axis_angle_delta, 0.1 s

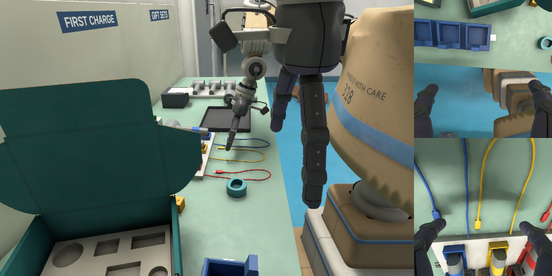R 369 -221 41, 30 9 -95, 11 98 13, 107, tips 0 -62 146, 0 62 147. L 318 239 273, 0 0 -100, 0 -100 0, 126, tips 0 75 146, 0 -74 147. Base. Camera 397 482 419, 6 -88 -47, -100 -4 -5

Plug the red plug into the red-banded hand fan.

right position: 1.0 4.8 0.2; rotation: -0.83 -0.56 0.00 3.9; gripper: 9.2; thumb: 0.0 0.6 0.0; index: 0.0 -1.1 0.0
left position: 0.1 0.1 0.0; rotation: -0.93 -0.38 0.03 0.1
base: 0.0 0.0 0.0
